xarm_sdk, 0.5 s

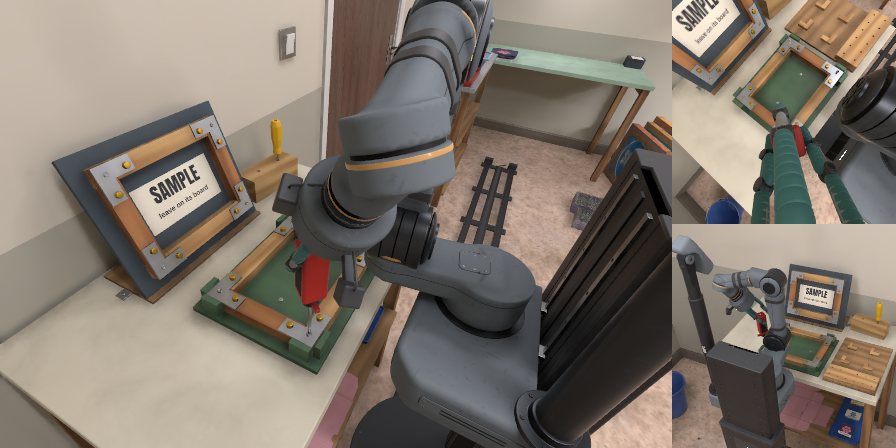R 319 148 223, 44 -34 -83, -21 -94 27, 49. Base. Camera 124 487 582, 32 -72 -62, -89 -46 7
arm.set_servo_cartesian([318.8, 147.9, 223.0, 161.6, -29.2, -3.4])
arm.set_gripper_position(327)
base.move(0.0, 0.0, 0.0)

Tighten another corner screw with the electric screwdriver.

arm.set_servo_cartesian([319.7, 147.5, 217.1, 161.9, -28.8, -3.6])
arm.set_gripper_position(264)
